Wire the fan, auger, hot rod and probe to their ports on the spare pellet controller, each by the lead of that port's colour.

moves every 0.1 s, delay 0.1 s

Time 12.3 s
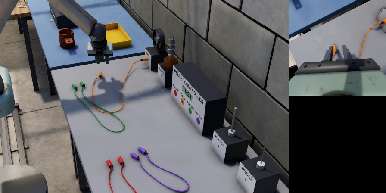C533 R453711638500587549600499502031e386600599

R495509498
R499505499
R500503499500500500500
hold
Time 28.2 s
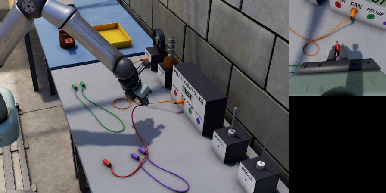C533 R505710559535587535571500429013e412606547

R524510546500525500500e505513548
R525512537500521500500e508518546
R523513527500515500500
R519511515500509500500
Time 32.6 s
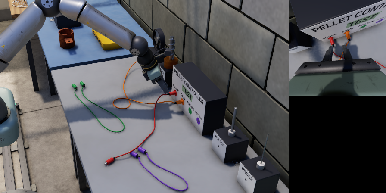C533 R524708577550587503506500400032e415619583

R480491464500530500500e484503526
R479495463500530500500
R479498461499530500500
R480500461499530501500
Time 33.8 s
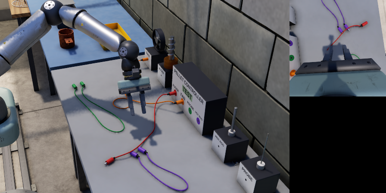C533 R496705527513587452403501474032e412636603

R479502465500530500500
R478502465499530500500e521519486
R478503465499529500500e522518482
R479503467500529500500e522515478
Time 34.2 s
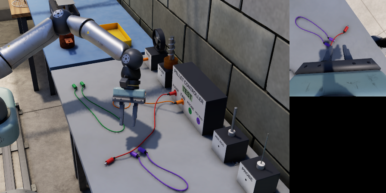C533 R487706511490586451402500520032e421644598

R479504468500528500500e522514475
R481508471500526500500e520513475
R484511475500522500500e517511476
R487513479500518500500e514512480
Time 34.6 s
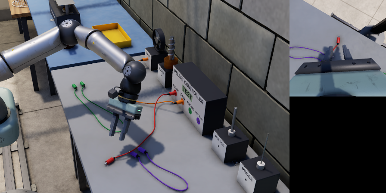C533 R478709498471587459418501558032e431650588

R491514486500512500500
R495513493500507500500
R498509497
R499506499
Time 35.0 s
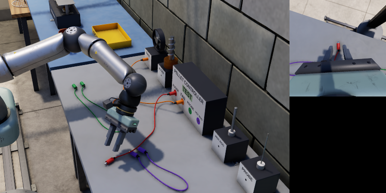C533 R474714492465587464429500571032e435655581

R500502500500500500500
hold
R500500500
hold
hold
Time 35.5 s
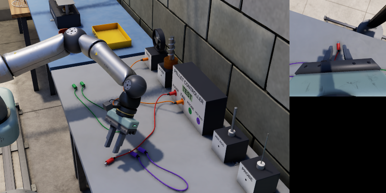C533 R474715492465587464429500571032e436655581

R499511499
R497522498
R497525497
R497521498
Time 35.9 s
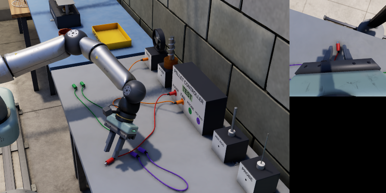C533 R474722492465587464429500571032e436657581

R498516498
R499510499
R499504499
hold
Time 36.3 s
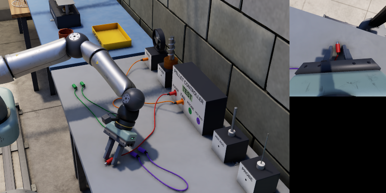C533 R473728491465587464429500571032e437661581

R500500500
hold
R500500500501501501468
Re501504499
R500500500500500500500
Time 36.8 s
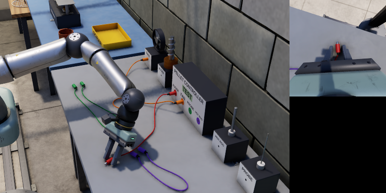C533 R473728491464587465430500571015e437661580

hold
hold
hold
hold
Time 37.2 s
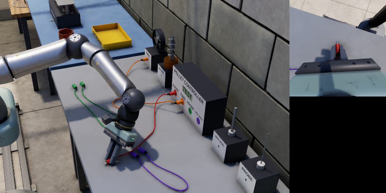C533 R473728491464587465430500571013e437662581

R501487500500496500500
R502473502500491500500
R503465510500484500500
R506463519500477500500
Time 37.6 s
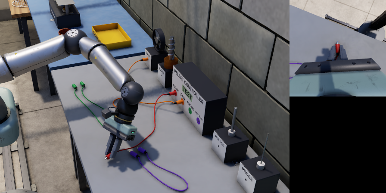C533 R473720492468587462423500564013e436658582

R508468532500473500500e471473535
R510478541500471500500e466477538
R512488547500470500500e464480537
R511496549500470500500
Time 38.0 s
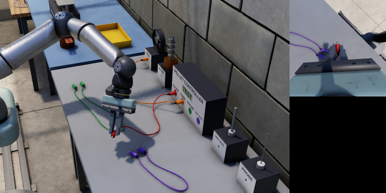C533 R477708507487587452403500526013e423645596

R512501550500470500500
R512501550500471500500
R512501551500471500500
R512502552501470500500
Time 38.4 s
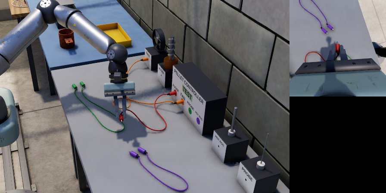C533 R482708529509587451402500481013e407637609

R512502552501470500500
R512502551501471500500e474481504
R511502552500471500500
R511502553500470500500
